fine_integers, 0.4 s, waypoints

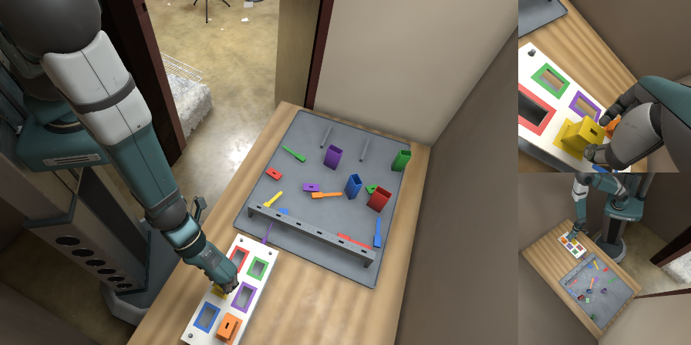R 332 -348 113, -10 -10 -99, 74 -67 0, 17, tips 15 24 124, 15 69 125, 6 43 72. Base. Camera 389 -562 828, 9 58 -81, 99 -15 0
33236,-34831,11278,28157,12494,-2028,1722,1478,2415,12431,1510,6932,12511,635,4343,7203,0,0,0

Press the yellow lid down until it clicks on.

33469,-34304,12207,30767,6999,2189,897,1509,3061,12433,1506,6392,12518,633,4353,7374,0,-1,-3
